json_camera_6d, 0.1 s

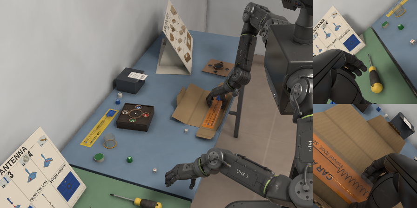R 285 9 1866, 2 80 60, -95 -17 26, 44, tips 12 11 105, 18 68 106, 3 67 106, -11 67 102, -23 64 92. L 82 271 1333, -14 77 63, 95 28 -13, 62, tips 12 -2 104, 18 -77 105, 3 -77 105, -11 -77 102, -23 -78 90. Base. Camera 1920, -3 -80 -60
{"right": {"position": [0.285, 0.009, 1.866], "rotation": [-0.305, 0.573, -0.761, -0.952, -0.166, 0.257], "gripper": 0.044, "thumb": [0.012, 0.011, 0.105], "index": [0.018, 0.068, 0.106], "middle": [0.003, 0.067, 0.106], "ring": [-0.011, 0.067, 0.102], "little": [-0.023, 0.064, 0.092]}, "left": {"position": [0.082, 0.271, 1.333], "rotation": [0.270, -0.579, 0.769, 0.953, 0.276, -0.126], "gripper": 0.062, "thumb": [0.012, -0.002, 0.104], "index": [0.018, -0.077, 0.105], "middle": [0.003, -0.077, 0.105], "ring": [-0.011, -0.077, 0.102], "little": [-0.023, -0.078, 0.090]}, "base": [0.000, 0.000, 0.000]}

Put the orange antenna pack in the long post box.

{"right": {"position": [0.285, 0.009, 1.866], "rotation": [-0.305, 0.572, -0.761, -0.952, -0.166, 0.257], "gripper": 0.054, "thumb": [0.012, 0.005, 0.105], "index": [0.018, 0.072, 0.106], "middle": [0.003, 0.072, 0.106], "ring": [-0.011, 0.072, 0.102], "little": [-0.022, 0.072, 0.092]}, "left": {"position": [0.082, 0.271, 1.333], "rotation": [0.270, -0.580, 0.768, 0.953, 0.276, -0.126], "gripper": 0.063, "thumb": [0.012, -0.002, 0.104], "index": [0.018, -0.077, 0.105], "middle": [0.003, -0.077, 0.105], "ring": [-0.011, -0.077, 0.102], "little": [-0.023, -0.079, 0.091]}, "base": [0.000, 0.000, 0.000]}
